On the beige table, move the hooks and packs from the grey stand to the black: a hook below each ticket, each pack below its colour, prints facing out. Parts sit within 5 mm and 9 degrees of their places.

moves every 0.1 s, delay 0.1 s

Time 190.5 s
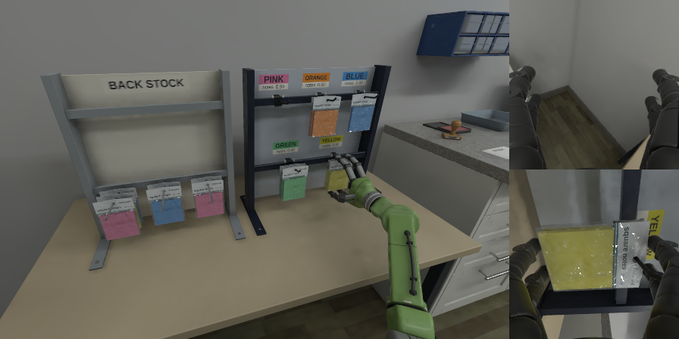C527 R571602430469499595503400500118t518433647i518568647m482568646r482435647e567622299 L347539287413520545541479589126t518574647i518426647m482426647r482574647e399603260 E495527

Rt500495500i500505500m500504500r500494500
hold
Ri500501500r500496500
hold
Ri500499500
Ri500501500
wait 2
R502499492
R505498483
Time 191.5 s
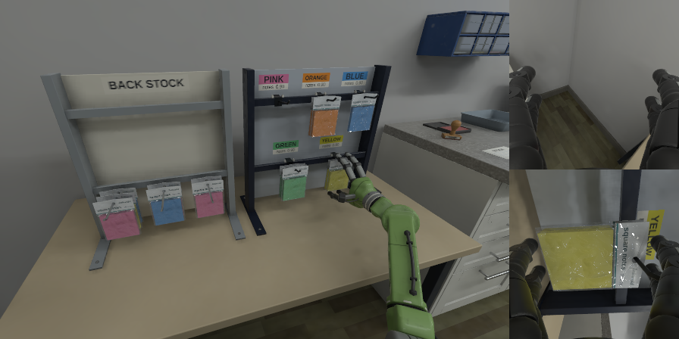C527 R572602428469499595502400500126t518429647i518572647m482572646r482429647e567623298 L347539287413520545541479589126t518574647i518426647m482426647r482574647e399603259 E495527

R509498472
R511497462
R511498455
R506499453500499500500
R485499461
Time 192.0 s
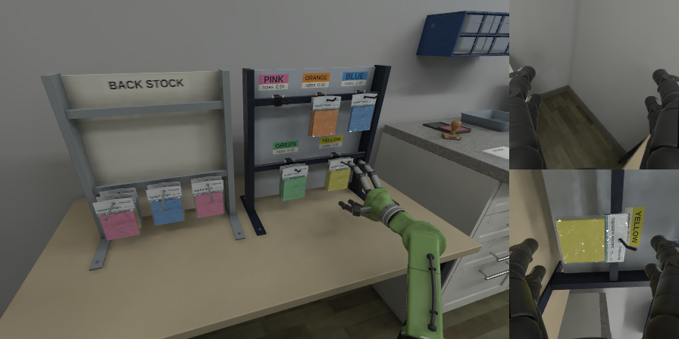C527 R576601408469500595502400501126t518429647i518572647m482572646r482429647e566632284 L347539287413520545541479589126t518574647i518426647m482426647r482574647e399603260 E495527

R464499471500500500500
R452500478
R449500481
R448499482501500499500
R449499483
